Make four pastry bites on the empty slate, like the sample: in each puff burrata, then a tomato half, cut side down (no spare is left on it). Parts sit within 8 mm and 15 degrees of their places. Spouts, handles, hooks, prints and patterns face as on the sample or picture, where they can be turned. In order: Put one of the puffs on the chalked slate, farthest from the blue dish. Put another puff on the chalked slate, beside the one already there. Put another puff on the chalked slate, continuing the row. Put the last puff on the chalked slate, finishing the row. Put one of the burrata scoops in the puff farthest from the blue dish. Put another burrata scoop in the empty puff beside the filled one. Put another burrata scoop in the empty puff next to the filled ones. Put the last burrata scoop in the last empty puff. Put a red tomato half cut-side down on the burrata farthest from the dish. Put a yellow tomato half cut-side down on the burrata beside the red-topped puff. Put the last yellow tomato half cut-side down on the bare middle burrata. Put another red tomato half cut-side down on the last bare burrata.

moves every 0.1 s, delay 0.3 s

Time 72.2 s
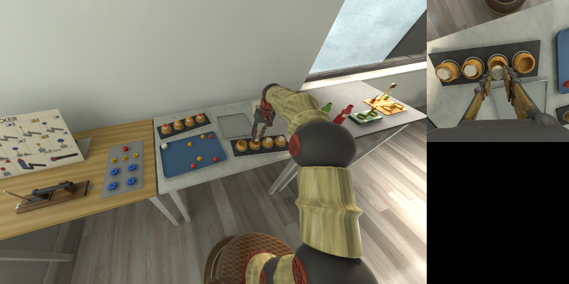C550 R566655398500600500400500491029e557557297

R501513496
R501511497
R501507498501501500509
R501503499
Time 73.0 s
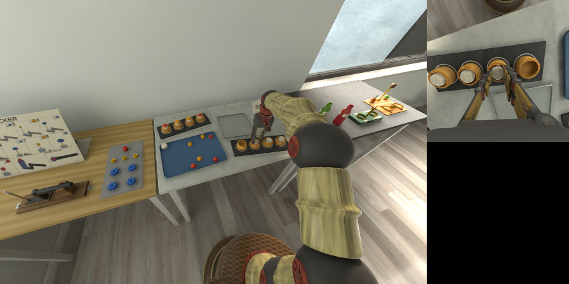C550 R566662396500600500400500492030e557558297

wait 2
R501493499
R499487499500500500506
R489480499
R476479498
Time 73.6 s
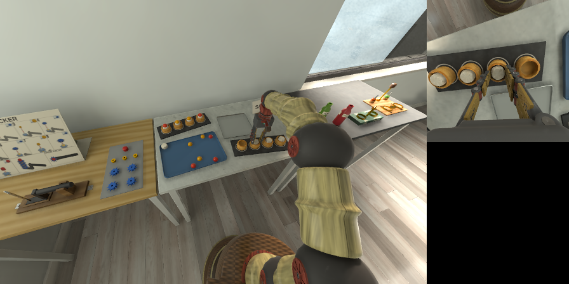C550 R566662396500600500400500492038e557558297

R462483497500499500500
R452490497500498500500
R447496497500497500500
R446498497500497501500
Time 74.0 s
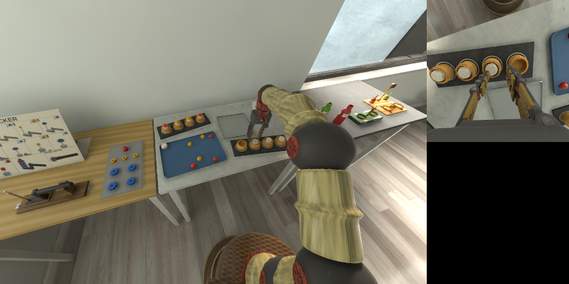C550 R559655396500600500400500492044e555556296

R447499497500497501500
R448498497500497501500
R447498497500497501500
R447498497500497501500
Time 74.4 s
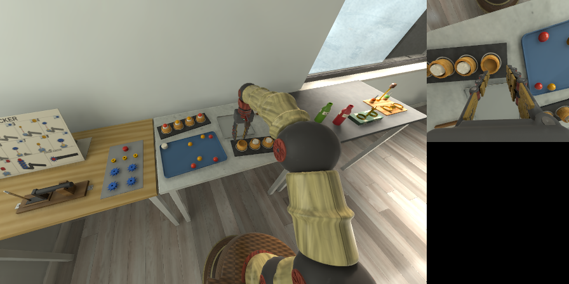C550 R536653395501600500401501488044e547554295

R447499496500496501500
R447499496500496501500
R447498497500496501500
R447498497500497501500
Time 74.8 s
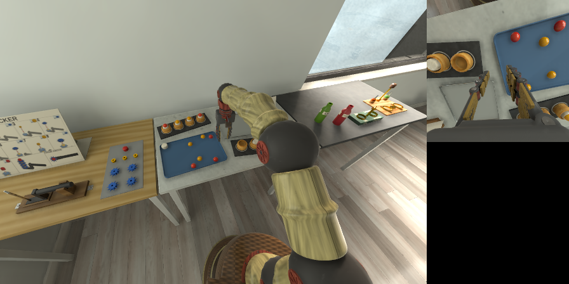C550 R513653394501600500401501483044e539555296

R447498497500497501500
R447498496500496501500
R447498497500496501500
R448498497501496501500
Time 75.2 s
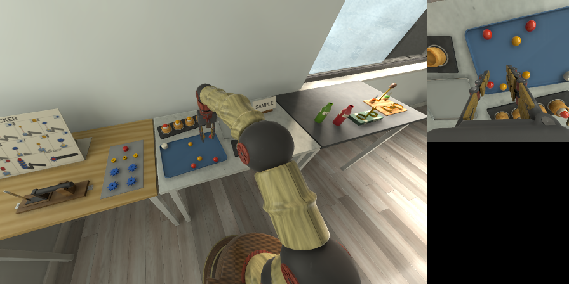C550 R490653393501600500402501478044e530557298

R448498497501497501500
R448498496500497501500
R447499496500497501500
R447500497500497501500
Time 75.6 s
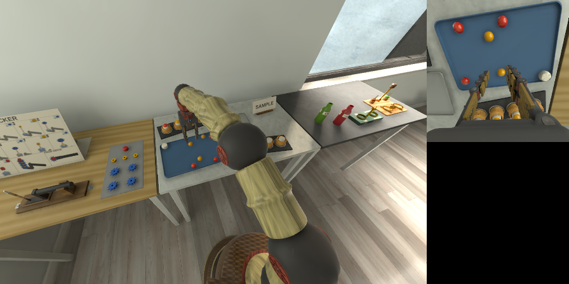C550 R468653391501600500404501472044e519562301

R447502497500497501500
R450505496500498501500
R458512496500498501500
R469517498
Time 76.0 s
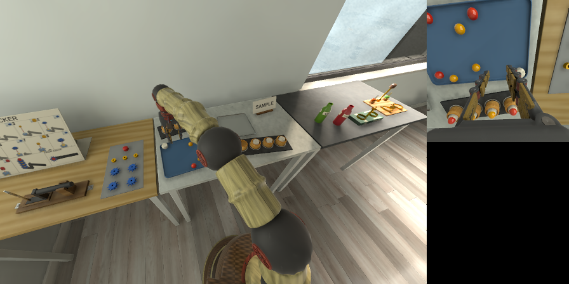C550 R444654390501600500405501468044e507569305

R483517498501499501500
R494512498
R500504498
hold
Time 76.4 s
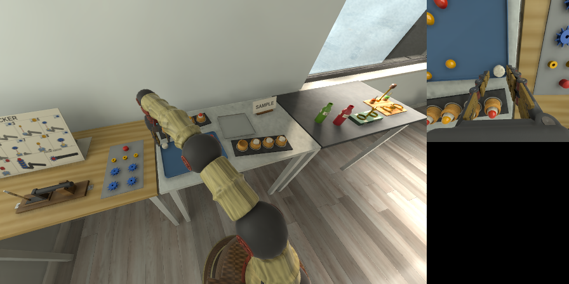C550 R428660389501600499406501466044e496579309

hold
R502504502
R503508505
R503511504
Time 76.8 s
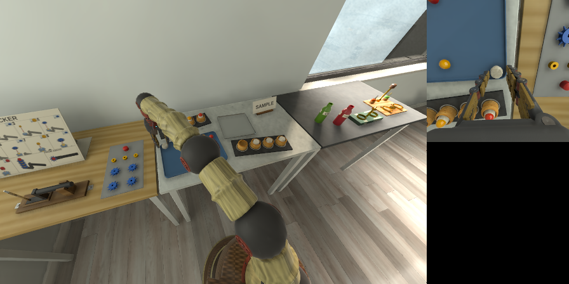C550 R427662389500600500406500466044e494580309

R502509501500500500483
R501506499
hold
hold
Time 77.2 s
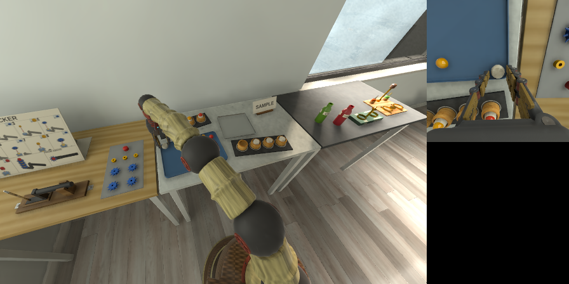C550 R427667391500600500406500466044e494583310

hold
hold
hold
hold
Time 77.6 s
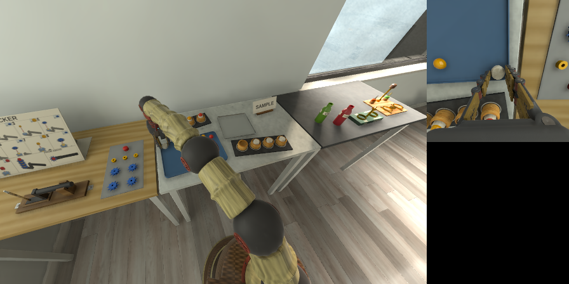C550 R427668391500600500406500466034e494583311

hold
R501492498
R502485498
R506472499
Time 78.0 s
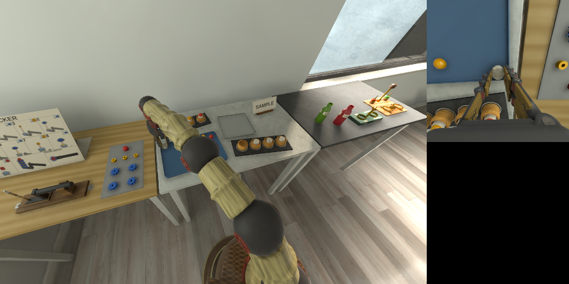C550 R427668391500600500406500466029e494584311

R513464499
R528464499500501501500
R543471500
R554483500500502500500
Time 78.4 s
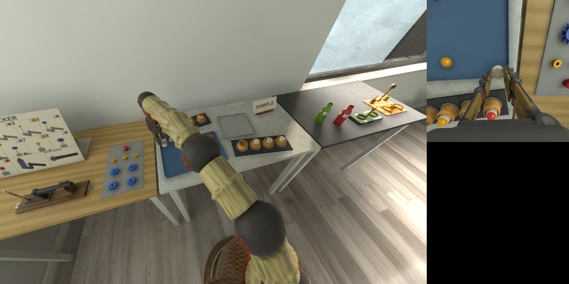C550 R429660391500600500406500466029e495581310

R556492500
R556498500499502499500
R556498500
R556499500500502499500
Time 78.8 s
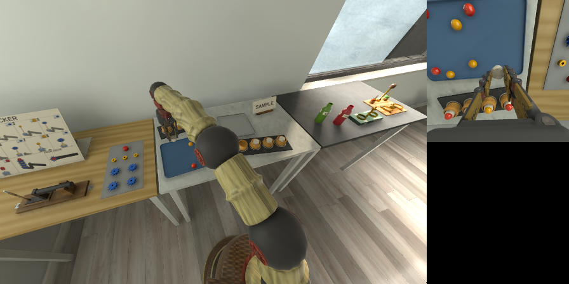C550 R447651392499600500405499468029e505569306

R557498500500502499500
R557497500500503500500
R557497500
R556498500500502499500
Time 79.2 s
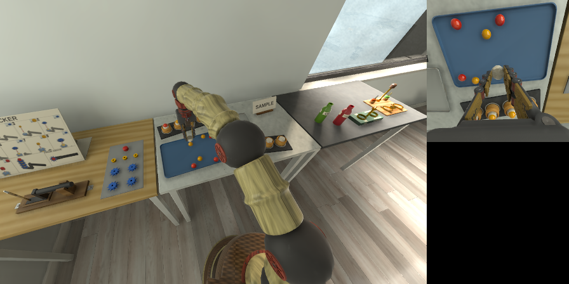C550 R470651393499600500405499470029e518561302

R556498500500502499500
R556499500500502499500
R556498500500502499500
R556498500500502499500
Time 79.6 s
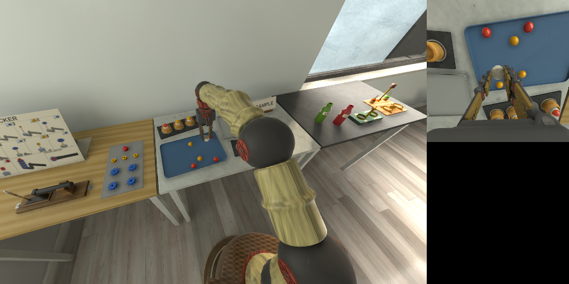C550 R494651393499600500404499473029e529555299

R557498500500502499500
R557499500500502499500
R555500500500502499500
R550503499
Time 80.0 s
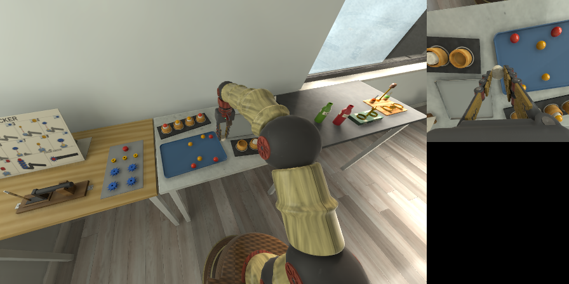C550 R518651394499600500403499476029e539552296

R543505499500501500500
R529506499
R515506499
R505503499
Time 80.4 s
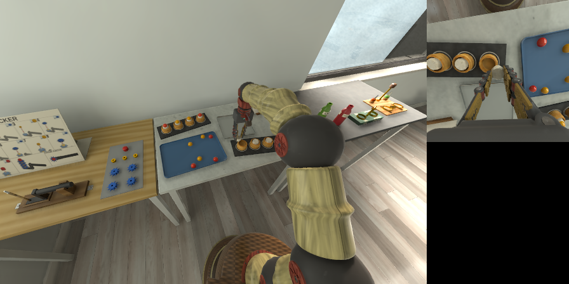C550 R540653395499600499402499478029e547551295

R501500499501500499500
R501498499
Re499524499
hold
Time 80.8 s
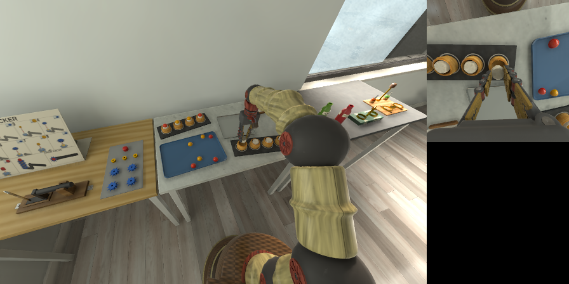C550 R546655395499600500402499479029e550552296

hold
R500501498
R500504496
R500510495
R500513495
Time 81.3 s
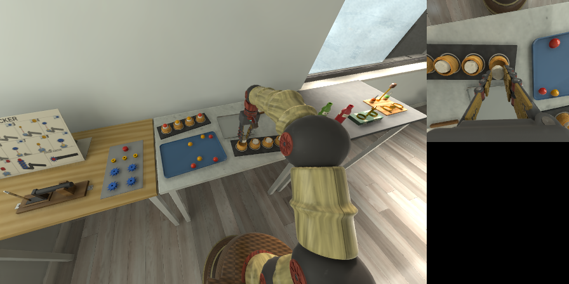C550 R546655395500600500402500479029e550551296

R500512496
R501507498500500500509
R501503499
hold
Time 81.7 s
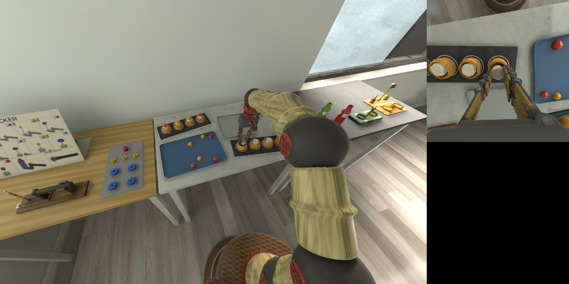C550 R546660394500600500402500479029e550552296

hold
hold
hold
hold
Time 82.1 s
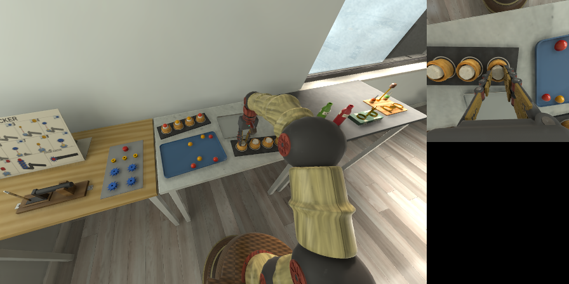C550 R546662393500600500402500479029e550553296

hold
hold
R501493499
R499487498
R491480494
